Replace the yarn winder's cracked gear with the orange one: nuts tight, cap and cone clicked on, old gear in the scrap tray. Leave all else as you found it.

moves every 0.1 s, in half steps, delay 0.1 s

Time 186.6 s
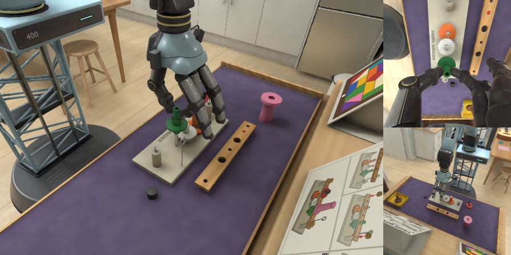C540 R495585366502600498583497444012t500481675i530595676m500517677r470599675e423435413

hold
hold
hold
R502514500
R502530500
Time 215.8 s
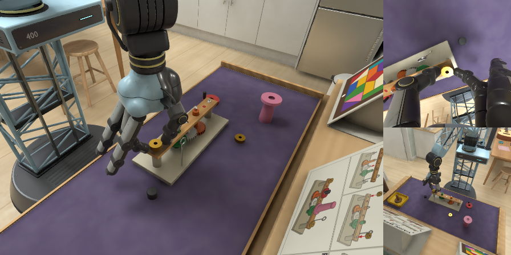C540 R484595350501600500425500434028t500473676i530605672m500525678r470608670e440444419

R500498500498394500500
R500500500500396500500i500506496r500504497
R498500500500396500500t500499500i500508494m500501500r500508494
R500498498500396500500i500511492
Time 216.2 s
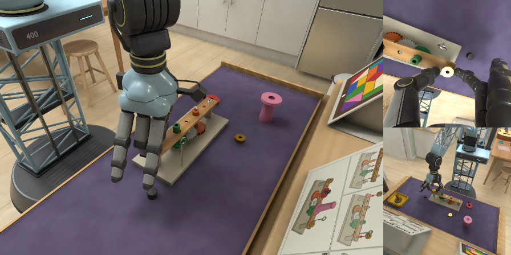C540 R484595350500600500481500402030t500472676i530607671m500526678r470612668e435442414

R500498500500396500500i500510492r500508493
R500498500500396500500i500515488r500509493
R500500500500396500500t500503500i500513489m500497500
R498500500500396500500t500504500m500496500
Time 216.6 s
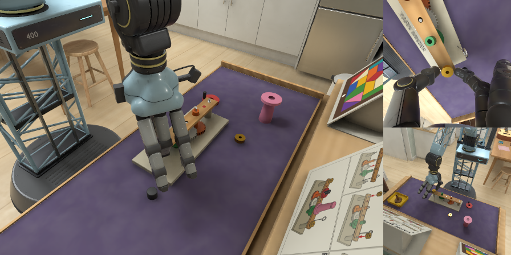C540 R484595350500600500561500421031t500472676i530618663m500526678r470623658e426442405

R498500500500434500500t500504500i500507494m500496500
R500500500500512500500i500505496m500496499r500500501
R500500502500578500500t500505498i500501499m500490496r500494505
R500500502502604500500t500509497i500495504m500484494r500493506
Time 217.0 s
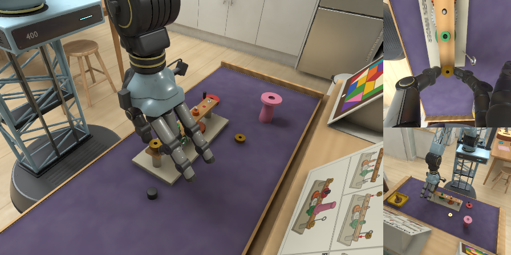C540 R484595350500600500564500423025t500475676i530623659m500523678r470624658e426442405

R500500500502606500500i500492506m500484494r500490508
R500500500500606500500t500510497i500492506m500483495r500494505
R500500500500606500500i500492506r500496503
R500498500500604500500i500492505r500498501
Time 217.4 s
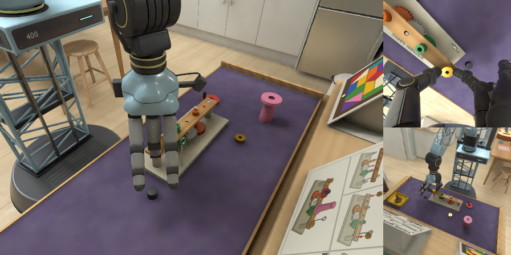C540 R484595350500600500494500400023t500476675i530613666m500523678r470611668e433442412

R498500500500604500500i500492505m500483494r500498501
R500500502500604500500i500492505m500484494r500498501e528506532
R498500502500604500500i500492505r500495503
R498500502502604500500t500505498i500497502m500491497r500498501
